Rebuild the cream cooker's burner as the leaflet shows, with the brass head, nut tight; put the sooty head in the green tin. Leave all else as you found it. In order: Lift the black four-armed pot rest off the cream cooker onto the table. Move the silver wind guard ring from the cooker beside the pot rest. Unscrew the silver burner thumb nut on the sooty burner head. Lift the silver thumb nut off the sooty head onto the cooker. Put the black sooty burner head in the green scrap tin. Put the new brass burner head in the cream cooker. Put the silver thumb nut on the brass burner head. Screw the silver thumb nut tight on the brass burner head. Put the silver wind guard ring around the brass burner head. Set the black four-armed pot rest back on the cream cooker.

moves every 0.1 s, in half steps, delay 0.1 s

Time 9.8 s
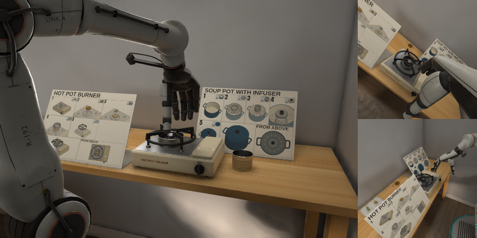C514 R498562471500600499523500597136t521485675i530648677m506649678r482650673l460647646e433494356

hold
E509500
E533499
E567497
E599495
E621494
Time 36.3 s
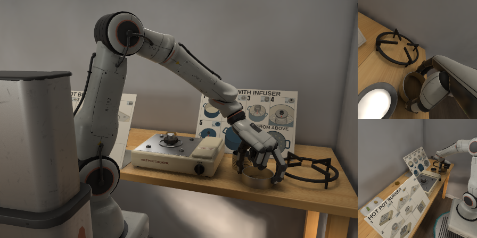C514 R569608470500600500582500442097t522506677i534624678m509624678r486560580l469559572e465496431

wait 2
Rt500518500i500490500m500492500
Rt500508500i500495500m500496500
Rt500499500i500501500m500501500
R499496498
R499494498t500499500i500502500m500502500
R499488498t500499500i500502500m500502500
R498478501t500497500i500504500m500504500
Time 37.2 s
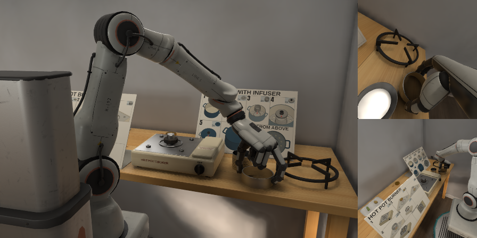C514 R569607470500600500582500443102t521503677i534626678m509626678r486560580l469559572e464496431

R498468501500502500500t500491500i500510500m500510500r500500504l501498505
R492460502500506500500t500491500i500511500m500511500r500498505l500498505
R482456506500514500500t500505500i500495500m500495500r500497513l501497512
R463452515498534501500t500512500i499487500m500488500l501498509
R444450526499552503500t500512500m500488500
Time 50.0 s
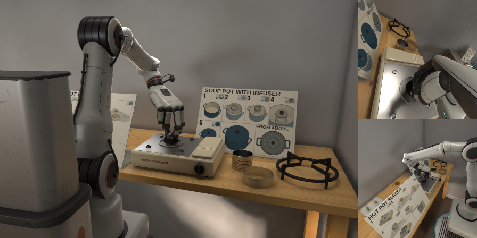C514 R495587519499600500569501428019t521543676i534582677m509584677r486560580l469560572e450496441

R499500498503394498500
R501500497504398500500
R501498497504406500500t500508498i499497499m500497499
R499498498503430498500t500502500i500499500m500499500
R501498497503462498500t500499500i500501500m500501500
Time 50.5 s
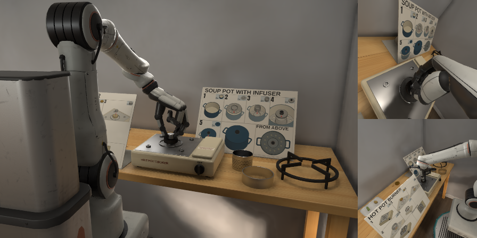C514 R495587519500600499598501518019t522543676i534583677m509584677r486560580l469560572e444493412

R501500497503490501500t499499500i500501500m500502500
R501500497503520501500t499498500i500502500m500502500
R501500497501560502500t499498500i500502500m500503500
R502500499500590500500t500495500i500508500m500507500r500499502l500499502
R500502500498604501500t500497500i499509500r500496505l501497507
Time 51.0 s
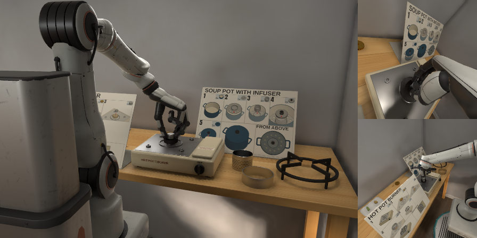C514 R495587519500600500599500515025t522540677i534586678m509587677r486560580l469560572e444493411

R500502500498608501500t500499500m500505501r500498508l500498505
R502502499496608500500t500501500i500502500l501498507
R502502499497608502500r500500503l501499506
R500502500497608502500t500501500r500500503l501498504
R499502498498610504500r500500503l500500502
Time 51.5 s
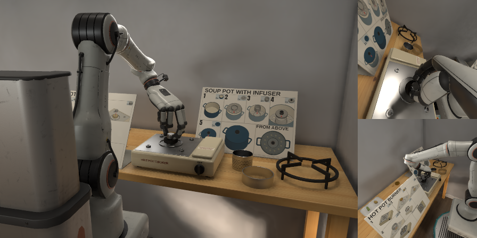C514 R495586518501600501566500425035t522538677i534594678m509594678r486558588l469556582e449496441

R500502500498608504500r500500503l500500502
R502500499498608504500r500500503
R499500498499608503500r500500503
R501498497501606502500t500504500i500497500m500496500l501500500
R501498497502602503500t500505500i500495500m500494500
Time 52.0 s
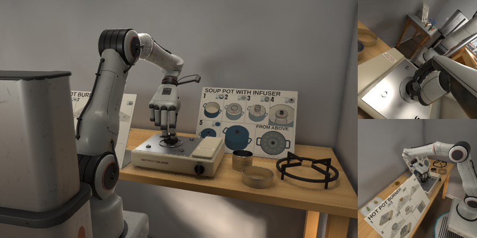C514 R495587518502600500470500404034t522539677i534594678m509594678r486557593l469556585e461504458

R502496499502596503500t500505500
R499496498502576503500t500505500i499495500m500494500
R499496498504552502500t500499500i500495500m500494500
R499496498504526502500i500495500m500499499
R499496498504510502500i500495500
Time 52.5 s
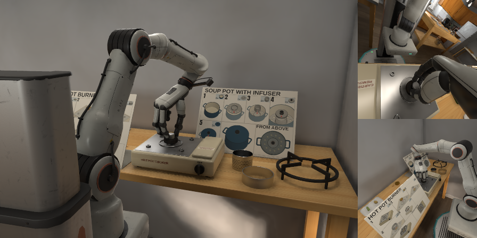C514 R494587518501600499412500452023t521543677i534587678m509587679r486557594l470556585e467504454

R500498500503502501500i500495500
Rt500505499i499499499m500497499
Rt501509498i499497498m500495499r500500497l500500497
R502498499500494500500t501513497i498495498m500493498r500500496l501500496
R501498497500488500500t501509498i499495499m500495499r500500496
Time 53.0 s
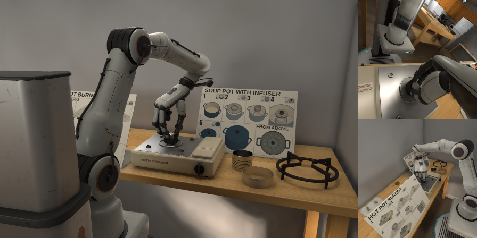C514 R494587518500600500411500455021t521543677i534584678m509586678r486557592l470556583e467503453

R501498497500460500500m500494498r500500496l501501496
R501498497502428499500m500495498r500500496
R502500499499408498500t500509498i499495498r500500496l501501497
R502500499499398498500t500511497m500494498r500501496l500501497
R502500499499394498500t500512497i499495498r499501496l500501497
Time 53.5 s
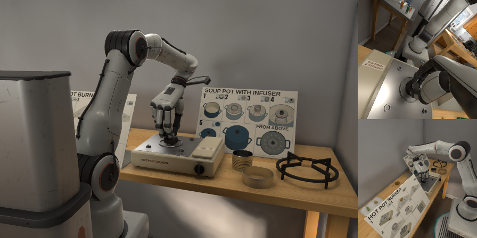C514 R494586519499600501450501413020t522544677i534584678m509586678r486557586l470557578e464504457

R502500499498392497500i499494498m500493497r499501496l500501497
R502502499498392497500r499501497l500501497
R502500499500392496500t500512497
R502500499501392497500i499495499r500502498l500501498
R500500500501394497500
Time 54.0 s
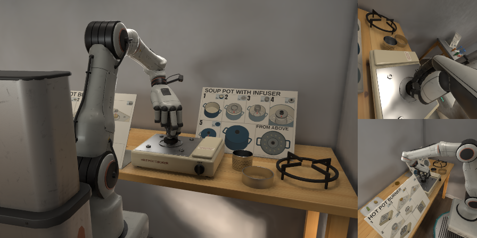C514 R495587519499600500549501413019t522543677i533583677m509585677r486558581l469559573e453499450

R500500500501396497500
R500500500502394499500r499502499
R500500500503396498500
R500500500504398500500
R500500500504412500500t500507498i500498499m500497499
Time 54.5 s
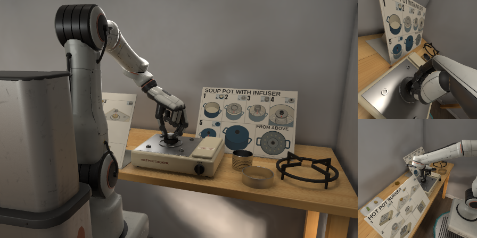C514 R495587519500600499600500494019t522543677i533583678m509585677r485561579l469560572e446493422

R499498498504436500500t500501500i500499500m500499500r500499500
R499498498504468500500t500499500i500501500m500501500
R500500500503496501500t500499500i500501500m500502500
R500500500503528501500t500498500i500502500m500502500
R502500499500566500500t500498500i500503500m500502500
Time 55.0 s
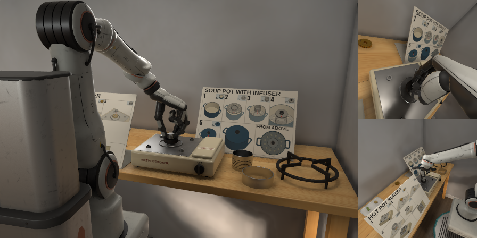C514 R495587519500600500595500531023t522541677i534585678m509587678r485560579l469560572e443493407

R502502499500594500500t500495500i500509500m500507500r500499502l500499502
R502502499498606501500t500498500r500498509l501497508
R502502499496610500500l501498505
R502502499496610500500r500499505l502497505
R499502498497610502500r500500503l501498504
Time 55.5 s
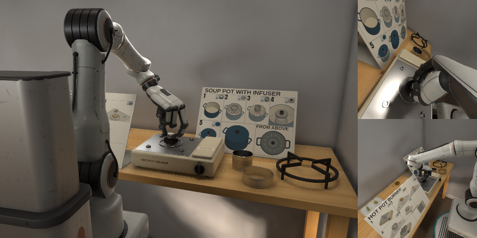C514 R495586519501600501583500445035t521538677i534594678m509594678r486558588l469557578e447494431

R499500498498608504500r500500503l501498504
R502500499498610504500r500500503
R502500499498610501500r500500503l500500502
R499500498498608501500r500500503l500501502
R499500498499608503500
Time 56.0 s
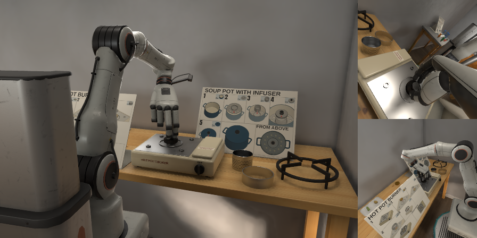C514 R495586519502600500497500400035t522538677i534594678m509594678r486558592l470554583e456502454

R501500497500606504500t500506500i500495500m500496500
R501498497502602503500
R499496498502594503500t500506500i500495500m500495500
R499494498502572503500t500505500i500495500m500495500
R499494498502546503500t500500499i500495500m500495500
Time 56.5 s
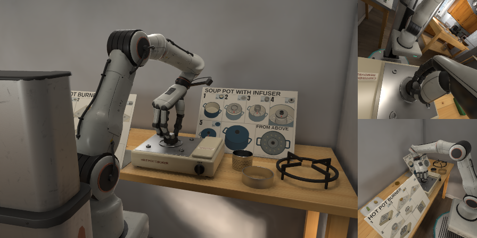C514 R494587519501600499418500442025t521543677i534588678m509590678r486558594l469555584e466504456

R499496498503524501500i500494500m500495500
Rt501505499i499499500m500499500
R499496498503502501500t501511498i499498499m500499499r500500498l501500499
Rt502516497i499496498m499497498r500500496l501501496
Rt502516496i499494497m499495497r500500496
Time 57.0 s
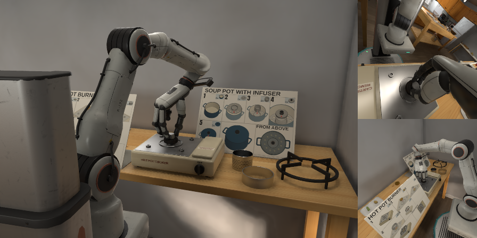C514 R494586519500600500411500455021t521544677i534586678m509587678r486558593l470555584e467503453

R499498498500494500500i499494498r500500496l501501496
R499498498500484500500r500500496l501501497
R498498497500454500500t501514496m500495498r500501496l501501497
R498498497500422500500i499493498r500501496l500501497
R499498498499404498500
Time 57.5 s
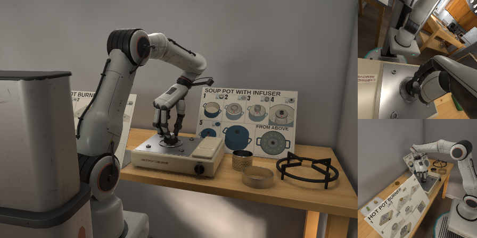C514 R495586519500600501425501434020t521545677i534586678m509587677r486558586l470557577e467504454

R499500498497398499500r500501496l500501497
R499500498497392499500
R499500498498392497500r500501496l500501497
R499500498498392497500
R501500497498392497500r499502498
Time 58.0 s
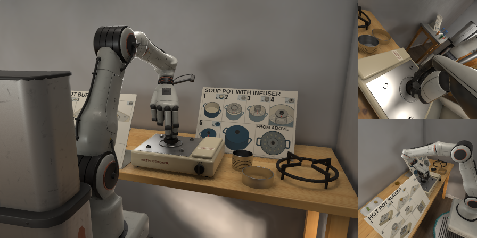C514 R495586519499600501513501401020t521545677i534585678m509587677r486559581l469559573e457502455

R501500497499392498500
R501500497501392497500
R501500497501392497500
R501500497502392499500
R501500497502394499500
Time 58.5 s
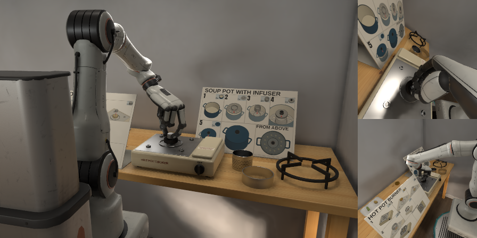C514 R494586519499600499591500459020t520545677i534585678m509586677r486561580l469559572e448494434

R501500497503398498500t501513496
R502500499503414498500t501506498i499497499m500498499
R502500499504442500500t500501500i500501500m500501500
R502500499504472500500t500499500
R502500499503498498500t500499500i500502500m500502500
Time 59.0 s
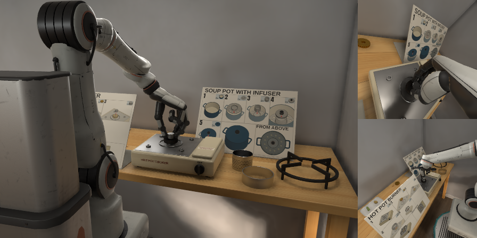C514 R494586519500600499594501533022t521543677i534586678m509587677r486561580l469559572e443493408

R502500499502534499500t500499500i500502500m500503500
R502500499500574500500t500498500i500504500m500504500
R500502500500598500500t500495500i500507500m500505500r500498505l501497503
R500502500498606501500t501496500l501497508
R500502500498608501500t501498500m500502501r500496506l500499506
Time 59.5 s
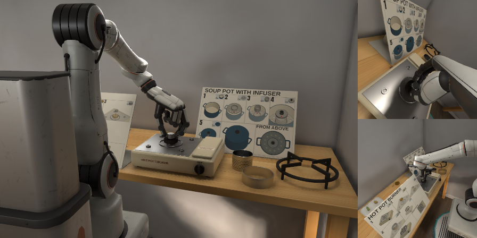C514 R494586519500600501598500478032t520539677i534592678m509592677r486559583l469557575e445493419

R503502501497610502500t501501500r500499507l500499504
R502502499497608502500r500499506l501500502
R502502499497608502500r500501505l501500502
R499500498497608502500r500500503l501500502
R500500500498608504500r500500502l500500502
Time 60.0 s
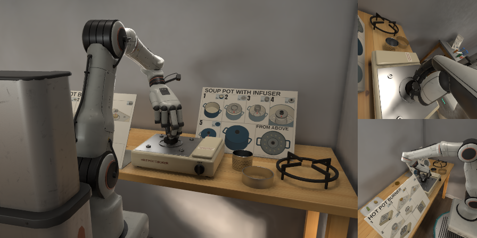C514 R495586519501600501533500406034t521539677i534594678m509594678r486557592l469556581e452498448

R500500500499610503500r500500502l500500503
R501500497499608503500r500500501
R501500497502604503500t500506500i500495500m500494500
R501498497502598503500
R499496498502590503500t500505500i500495500m500494500
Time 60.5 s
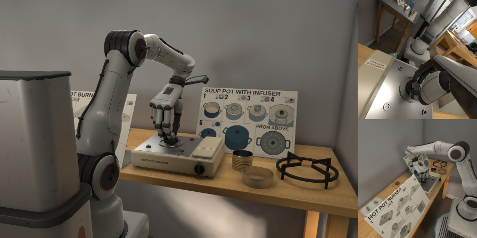C514 R494586519501600500438500421028t521542677i534592678m509590678r486557594l469556584e464505458

R499496498502566503500t500500499i500495500m500494500
R499496498504542502500i500495500m500494500
R499496498503520501500t501500500i500495500m500494500
Rt501502500i499500500m500498499
Rt501507499i499499499m500497498r500500498l501500499
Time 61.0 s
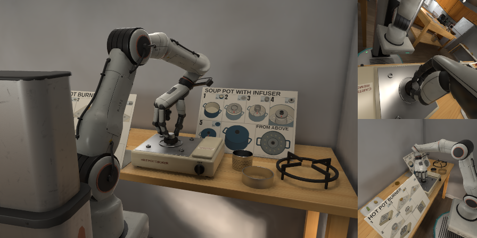C514 R494586519500600499410500455022t521541677i534585678m509584679r486557594l469556584e467503453

Rt501512497i499496498m500495497r500500496l501501496
Rt501513497i499494498m500493497r500500496
Rr500500496l501501496
R501496497t501513497i499494499m499492497r500500496l501501497
R500494496r500501496l501501497
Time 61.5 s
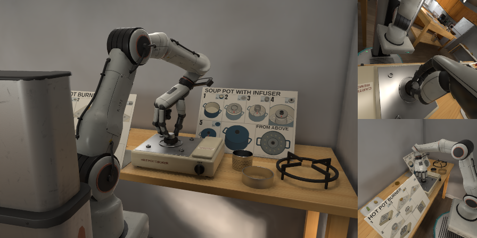C514 R494586519500600500411500455020t521544677i533586678m509584679r486557589l470557580e467503453

Ri499494498r500501496l500501497
hold
Rr500501496l500501497
hold
R501496497500496500500r499501496l500501497
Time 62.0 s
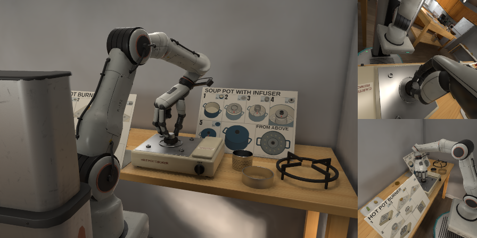C514 R494586518500600500411500455020t521543677i533585678m508583679r486559583l470559575e467503453

R501496497500490500500
R501496497500464500500r499502498
R501496497502432499500
R501498497500412500500
R501498497499402498500
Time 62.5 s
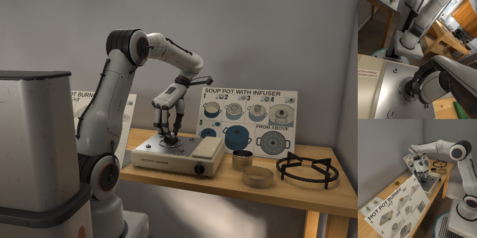C514 R494586518500600501433501426020t521543677i533585678m508584679r485560580l469560573e466504455

R501498497498396497500
R501498497498392497500
R501500497498392497500
R502498499499392498500
R500498500499392498500
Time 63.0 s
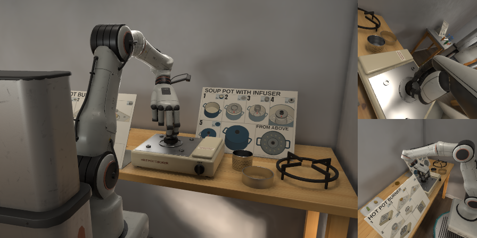C514 R494586518499600501525501403019t521543677i533585677m508583678r485560580l469560573e455501453

R499500498501394497500
R499498498502394499500
R499498498502394499500
R499498498503394498500
R499498498504398500500
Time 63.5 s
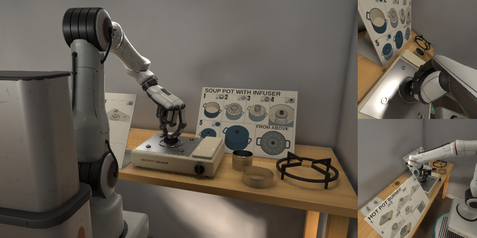C514 R495586519500600499596500471019t521543677i533585677m508583678r485560580l469560573e447493429

R499498498504408500500t500509498i500497499m500496498
R499498498504432500500t500502500i500499500m500499500
R499498498504462500500t500499500i500501500m500501500
R499498498503490501500t500498500m500501500
R499500498503520501500t500498500i500502500m500502500
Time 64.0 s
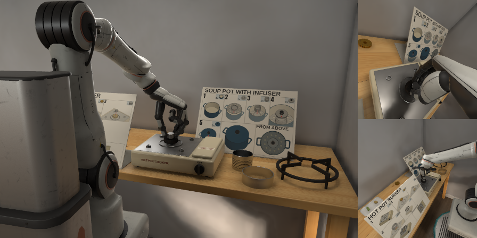C514 R494586519500600499594500534022t521542677i534587678m508584679r485560580l469560573e443493407

R500500500500560500500t500497500i500502500m500502500
R502500499500590500500t500495500i500507500m500509499r500499502l500499502
R500502500498604501500t500497500m500509499r500498506l501497507
R502504499498610501500t500500499i500504500r500499505l500498505
R502502499497610502500t500501500m501502500r500498509l501497505
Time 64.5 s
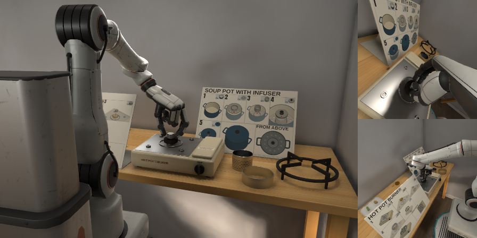C514 R495586519500600501594500467035t521537677i534594678m508594678r486559584l469557577e446493422

R502502499497608502500t500501500m501500500l501498504
R500502500497608502500r500499507l502498504
R500502500497610502500r500500503l501500502
R499502498498610504500r500500502l501500502
R499502498499610503500
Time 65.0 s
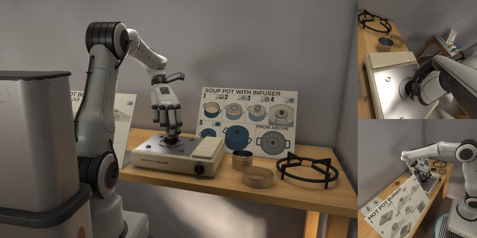C514 R495585518502600501521500402035t521539677i534594678m509595678r486557593l470555583e453499450

R501500497499608503500l500500502
R501498497500608504500t500504500i500497500m500496500
R501498497502602503500t500506500i500495500m500495500
R499496498502594503500m500495500
R499496498502576503500t500500499i500495500m500495500
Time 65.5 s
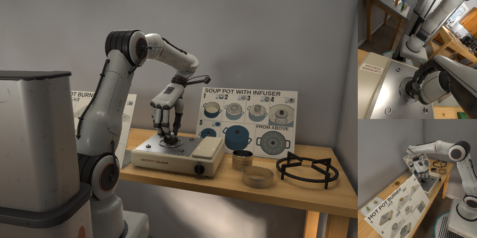C514 R494586518501600499430501428027t521542677i534590678m509591678r486557594l470555585e465504457

R499496498502552503500t501500499i500495500m500495500
R499496498503528501500i500495500m500495500
R499498498503510501500i500495500m500494500
Ri499500500m500499499
Rt500505499i499499499m500498498r500500499l501501499
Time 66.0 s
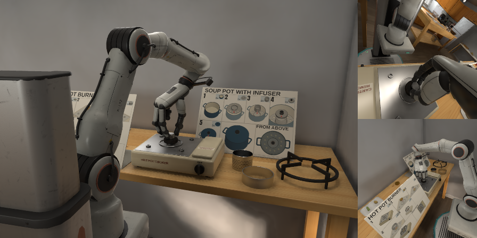C514 R494586518500600499411500455023t521541676i534584678m509585679r486557594l470555585e467503453

Rt501510498i499497498m499496497r500500496l501501496
R501498497500496500500t501513497i499494498m499493497
R501496497500488500500r500500496l501501496
R499498498500460500500r500500496l501501496
R501498497500430500500r500501496
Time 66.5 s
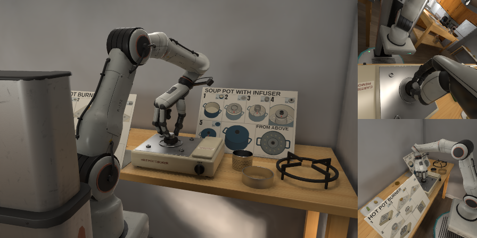C514 R494586518500600500414500448020t521543676i533584678m508585678r486557589l470557580e467503453

R501498497500410500500r500501496l500501497
R502500499499400498500r500501496l500501497
R502500499498396497500
R502500499498392497500t500511497r500501496l500501497
R502500499498392497500
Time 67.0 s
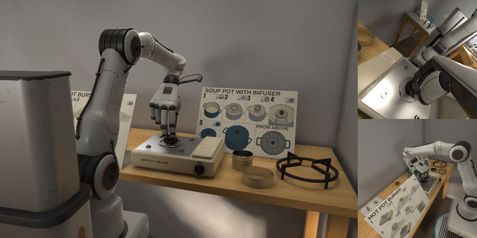C514 R495586518499600501486501401020t522543676i533584678m508584678r486558583l470558575e460503457

R500500500499392498500
R500500500499392498500m500495498r499502498l500501499
R500500500501394497500
R500500500501394497500
R499498498502394499500
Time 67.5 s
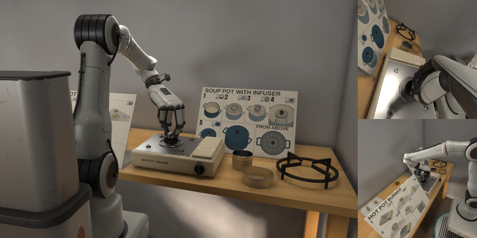C514 R495586519499600500578500437020t521543676i533584678m508584677r486560580l469560573e449496441

R499498498503396498500
R499498498504398500500
R499498498504408500500t500506498i500497499m500497499
R499498498504434500500t500501500i500499500m500499500
R499498498504464500500t500499500i500501500m500501500
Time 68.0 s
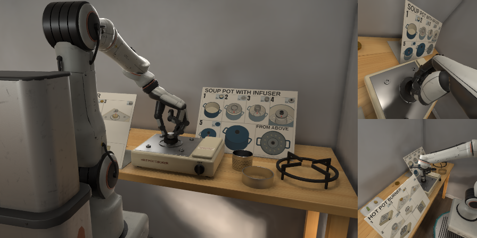C514 R495586519500600498597501525020t522543676i534584678m508584677r486560580l469560573e444493412

R499500498504492500500t500499500i500502500m500502500
R499500498503524501500t500498500i500502500m500502500
R502500499500564500500t500497500i500502500m500503500
R502502499500592500500t500497500i499504500m500504500
R500502500498606501500t500499500m500503500
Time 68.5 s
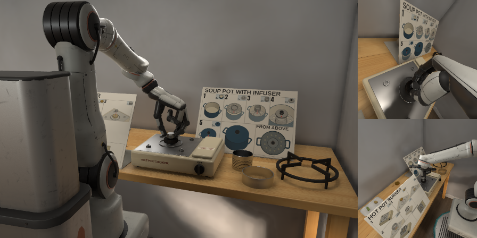C514 R495586519500600501600500504027t522540676i534587678m508588678r486560580l469560573e444493412

R502502499497608499500i500505500m500504500r500500504l501497503
R502502499496610500500m500503500r500498505l500498504
R502502499497608502500i500503500r501496507l501497507
R500502500498608504500m501502500r500498508l501499505
R499502498498610504500i500501500
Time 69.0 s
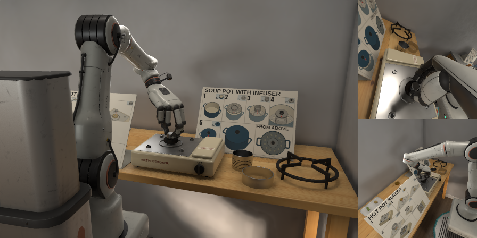C514 R495585519501600501557500418033t522539676i533594678m508593678r486557586l469556579e449496441

R501502497498610504500r500501505l500500502
R501500497499610503500r500500503l500500502
R500500500499610503500r500500503l500500502
R499498498499606503500t500502500i500497500m500496500l501499503
R501498497500600504500t500503500i500495500m500495500
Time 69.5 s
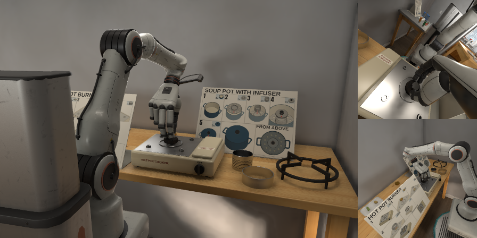C514 R494586519501600500459500409034t522539676i533594678m509594678r486557593l469556582e461504457

R501496497502594503500m500495500
R499496498502574503500t500503501i500495500m500495500
R499496498504550502500i500495500m500495500
R499496498503526501500t500498500i500495500m500495500
Ri500495500m499500500
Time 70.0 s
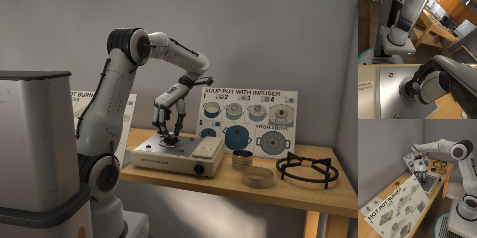C514 R494586518501600499411500454023t521542677i534586678m509587678r486557594l470555584e467503453

R500498500i500495500
Rt500507499i500499499m500497499r500500499
Rt501512498i499497498m500495498r500500496l500501497
R502498499501496502500t501515497i499495498m500493498l501501496
R501498497500488500500t501509498i499495498m500495498r500500496
R501498497500460500500t500508498r500500496l501501496
